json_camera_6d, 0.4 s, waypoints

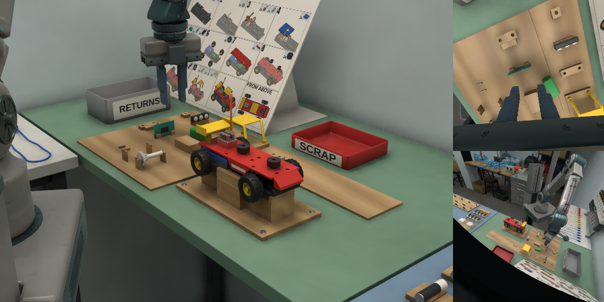R -107 -109 1257, 1 92 39, 93 -15 33, 27. Base. Camera 476, -1 -92 -39
{"arm": {"position": [-0.107, -0.109, 1.257], "rotation": [-0.361, -0.365, 0.858, 0.933, -0.150, 0.328], "gripper": 0.027}, "base": [0.000, 0.000, 0.000]}

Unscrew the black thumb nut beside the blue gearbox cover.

{"arm": {"position": [-0.113, -0.089, 1.122], "rotation": [0.103, -0.385, 0.917, 0.995, 0.033, -0.098], "gripper": 0.027}, "base": [0.000, 0.000, 0.000]}
